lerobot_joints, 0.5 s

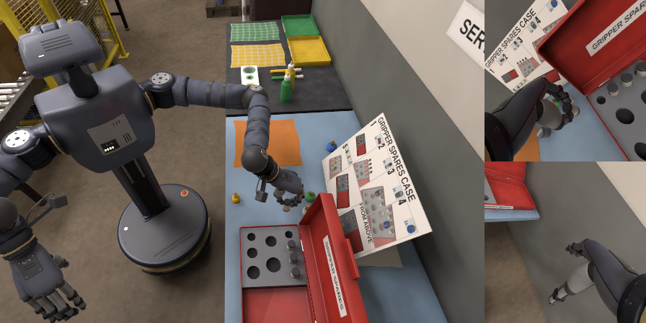R joints 84 57 -55 117 69 -97 51, 515 -250 239, 0 0 -100, 100 0 0, 96, tips 15 -12 123, 21 106 124, 4 106 125, -13 107 122, -28 104 102. L joints 84 49 -78 92 49 -99 88, 618 337 126, 0 0 -100, -64 -77 0, 16, tips 15 -30 124, 24 -61 125, 6 -61 125, -10 -42 56, -22 -42 51. Torso joints 616. Base. Camera 897 -18 880, -52 35 -78, 60 80 -4
{"right_j1.pos": 83.7, "right_j2.pos": 57.4, "right_j3.pos": -55.1, "right_j4.pos": 117.0, "right_j5.pos": 69.0, "right_j6.pos": -96.7, "right_j7.pos": 51.3, "right_grip.pos": 100, "right_thumb_x.pos": 14.9, "right_thumb_y.pos": -12.0, "right_thumb_z.pos": 123.1, "right_index_x.pos": 21.1, "right_index_y.pos": 105.6, "right_index_z.pos": 124.2, "right_middle_x.pos": 3.9, "right_middle_y.pos": 106.3, "right_middle_z.pos": 125.3, "right_ring_x.pos": -12.5, "right_ring_y.pos": 106.7, "right_ring_z.pos": 121.6, "right_little_x.pos": -28.1, "right_little_y.pos": 104.4, "right_little_z.pos": 102.2, "left_j1.pos": 84.4, "left_j2.pos": 48.8, "left_j3.pos": -77.5, "left_j4.pos": 92.3, "left_j5.pos": 49.1, "left_j6.pos": -98.7, "left_j7.pos": 87.8, "left_grip.pos": 17, "left_thumb_x.pos": 15.1, "left_thumb_y.pos": -30.0, "left_thumb_z.pos": 123.9, "left_index_x.pos": 23.7, "left_index_y.pos": -61.2, "left_index_z.pos": 125.1, "left_middle_x.pos": 6.4, "left_middle_y.pos": -61.2, "left_middle_z.pos": 124.6, "left_ring_x.pos": -10.3, "left_ring_y.pos": -42.1, "left_ring_z.pos": 55.8, "left_little_x.pos": -22.0, "left_little_y.pos": -41.8, "left_little_z.pos": 50.6, "t1.pos": 615.7, "forward.pos": 0.0, "left.pos": 0.0, "turn_left.pos": 0.0}

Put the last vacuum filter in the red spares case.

{"right_j1.pos": 83.7, "right_j2.pos": 57.4, "right_j3.pos": -55.0, "right_j4.pos": 117.0, "right_j5.pos": 69.1, "right_j6.pos": -96.7, "right_j7.pos": 51.4, "right_grip.pos": 100, "right_thumb_x.pos": 14.9, "right_thumb_y.pos": -12.0, "right_thumb_z.pos": 123.1, "right_index_x.pos": 21.1, "right_index_y.pos": 105.6, "right_index_z.pos": 124.3, "right_middle_x.pos": 3.9, "right_middle_y.pos": 106.3, "right_middle_z.pos": 125.3, "right_ring_x.pos": -12.6, "right_ring_y.pos": 106.7, "right_ring_z.pos": 121.6, "right_little_x.pos": -28.1, "right_little_y.pos": 104.3, "right_little_z.pos": 102.2, "left_j1.pos": 83.7, "left_j2.pos": 36.3, "left_j3.pos": -80.4, "left_j4.pos": 75.9, "left_j5.pos": 46.3, "left_j6.pos": -94.6, "left_j7.pos": 89.0, "left_grip.pos": 2, "left_thumb_x.pos": 16.7, "left_thumb_y.pos": -45.6, "left_thumb_z.pos": 119.4, "left_index_x.pos": 22.5, "left_index_y.pos": -52.9, "left_index_z.pos": 122.5, "left_middle_x.pos": 6.1, "left_middle_y.pos": -54.3, "left_middle_z.pos": 121.7, "left_ring_x.pos": -10.5, "left_ring_y.pos": -42.3, "left_ring_z.pos": 55.6, "left_little_x.pos": -21.6, "left_little_y.pos": -41.8, "left_little_z.pos": 50.4, "t1.pos": 615.5, "forward.pos": 0.0, "left.pos": 0.0, "turn_left.pos": 0.0}
